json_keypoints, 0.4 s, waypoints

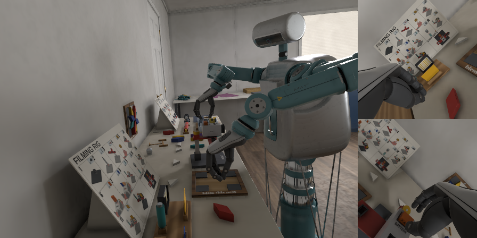R 438 -12 236, 2 1 -100, 100 8 2, 31, tips 15 24 124, 24 69 126, 7 70 125. L 408 483 154, 0 1 -100, -100 -1 0, 0, tips 14 -44 124, 24 -51 125, 6 -53 125. Base. Camera 454 1118 454, 10 -98 -19, -99 -8 -8
{"right": {"points": [435.4, -13.0, 356.1, 412.9, -14.2, 235.6, 463.5, -10.2, 236.8], "thumb": [15.1, 23.8, 124.1], "index": [23.8, 69.3, 125.7], "middle": [6.5, 70.1, 125.4]}, "left": {"points": [407.5, 482.5, 273.9, 397.8, 483.1, 153.8, 417.8, 483.2, 153.9], "thumb": [14.4, -43.8, 123.7], "index": [24.2, -50.7, 125.3], "middle": [6.4, -52.9, 125.0]}, "base": [0.0, 0.0, 0.000]}

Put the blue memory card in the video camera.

{"right": {"points": [435.6, -12.8, 355.7, 412.8, -14.0, 235.1, 463.9, -10.0, 236.3], "thumb": [14.4, 23.8, 124.1], "index": [23.8, 69.3, 125.6], "middle": [6.6, 70.2, 125.4]}, "left": {"points": [520.5, 567.4, 194.5, 500.3, 566.5, 74.5, 540.8, 568.2, 74.5], "thumb": [15.3, -28.5, 123.9], "index": [24.2, -64.8, 125.4], "middle": [6.4, -65.4, 125.1]}, "base": [-0.1, 0.0, 0.000]}
